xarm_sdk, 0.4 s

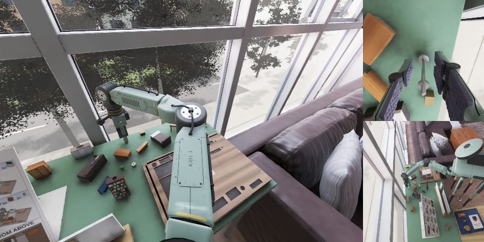R 770 247 46, 0 0 -100, 87 49 0, 36. Base. Head -4 37. Camera 242 -6 531, 80 -6 -60, -7 -100 0
arm.set_servo_cartesian([770.1, 247.0, 46.2, 180.0, 0.0, 119.6])
arm.set_gripper_position(253)
base.move(0.0, 0.0, 0.0)
head.move(-4.0, 37.1)

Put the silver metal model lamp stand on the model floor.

arm.set_servo_cartesian([770.2, 247.5, 23.8, 179.8, -0.1, 119.5])
base.move(-0.1, -0.1, 0.0)
